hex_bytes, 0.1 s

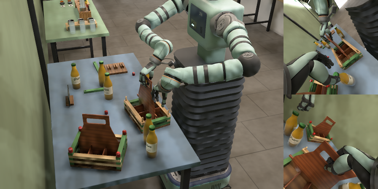R 16 812 1351, -5 100 -5, -87 -7 -48, 0, tips 14 32 104, 19 44 105, 6 43 106. L 73 776 1139, 0 100 0, 54 0 -84, 34, tips 13 -16 105, 18 -62 106, 4 -63 106. Base. Camera 1019, 0 54 84, 100 1 0

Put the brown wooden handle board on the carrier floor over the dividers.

8027FC83D7EC7EF811FFF80080080080080080080080080080080080080080080092A800800800800800800800800800800800800
